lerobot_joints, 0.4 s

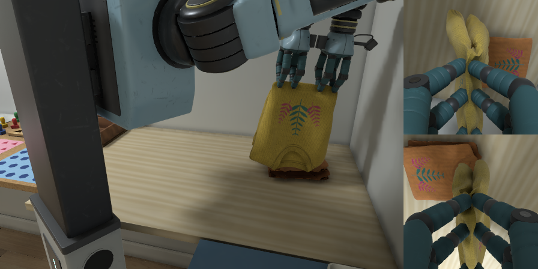R joints 116 41 -116 87 -63 81 -7, 519 -200 286, -5 11 -99, -70 -72 -5, 0, tips 18 -6 131, 19 9 132, -19 8 133, -19 -8 131. L joints 99 -17 -86 53 -84 102 117, 442 -126 298, -4 10 -99, 69 72 5, 0, tips 18 4 130, 19 -10 133, -19 -9 132, -19 7 131. Torso joints 755. Base. Camera -238 -551 465, 61 69 -38, 74 -67 -2
{"right_j1.pos": 116.5, "right_j2.pos": 41.0, "right_j3.pos": -116.3, "right_j4.pos": 86.8, "right_j5.pos": -63.5, "right_j6.pos": 81.4, "right_j7.pos": -6.6, "right_grip.pos": 0, "right_thumb_x.pos": 18.1, "right_thumb_y.pos": -6.1, "right_thumb_z.pos": 131.4, "right_index_x.pos": 18.6, "right_index_y.pos": 8.7, "right_index_z.pos": 132.1, "right_middle_x.pos": -18.6, "right_middle_y.pos": 8.3, "right_middle_z.pos": 132.6, "right_ring_x.pos": -18.6, "right_ring_y.pos": -8.3, "right_ring_z.pos": 130.8, "left_j1.pos": 98.6, "left_j2.pos": -17.1, "left_j3.pos": -86.0, "left_j4.pos": 52.9, "left_j5.pos": -84.1, "left_j6.pos": 102.3, "left_j7.pos": 116.8, "left_grip.pos": 0, "left_thumb_x.pos": 17.6, "left_thumb_y.pos": 3.8, "left_thumb_z.pos": 129.8, "left_index_x.pos": 18.6, "left_index_y.pos": -10.3, "left_index_z.pos": 132.5, "left_middle_x.pos": -18.6, "left_middle_y.pos": -8.8, "left_middle_z.pos": 131.6, "left_ring_x.pos": -18.6, "left_ring_y.pos": 7.2, "left_ring_z.pos": 130.8, "t1.pos": 755.3, "forward.pos": 0.0, "left.pos": 0.0, "turn_left.pos": 0.0}

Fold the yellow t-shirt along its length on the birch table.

{"right_j1.pos": 112.9, "right_j2.pos": 37.9, "right_j3.pos": -113.2, "right_j4.pos": 85.5, "right_j5.pos": -54.5, "right_j6.pos": 83.8, "right_j7.pos": -5.0, "right_grip.pos": 0, "right_thumb_x.pos": 18.4, "right_thumb_y.pos": 25.1, "right_thumb_z.pos": 109.0, "right_index_x.pos": 18.6, "right_index_y.pos": -35.6, "right_index_z.pos": 94.6, "right_middle_x.pos": -18.6, "right_middle_y.pos": -35.7, "right_middle_z.pos": 94.5, "right_ring_x.pos": -18.6, "right_ring_y.pos": 31.6, "right_ring_z.pos": 97.9, "left_j1.pos": 102.4, "left_j2.pos": -12.5, "left_j3.pos": -89.9, "left_j4.pos": 57.2, "left_j5.pos": -71.5, "left_j6.pos": 109.4, "left_j7.pos": 117.5, "left_grip.pos": 0, "left_thumb_x.pos": 18.4, "left_thumb_y.pos": -24.4, "left_thumb_z.pos": 109.7, "left_index_x.pos": 18.6, "left_index_y.pos": 34.7, "left_index_z.pos": 95.0, "left_middle_x.pos": -18.6, "left_middle_y.pos": 33.5, "left_middle_z.pos": 96.4, "left_ring_x.pos": -18.6, "left_ring_y.pos": -33.1, "left_ring_z.pos": 97.1, "t1.pos": 754.6, "forward.pos": 0.0, "left.pos": 0.0, "turn_left.pos": 0.0}
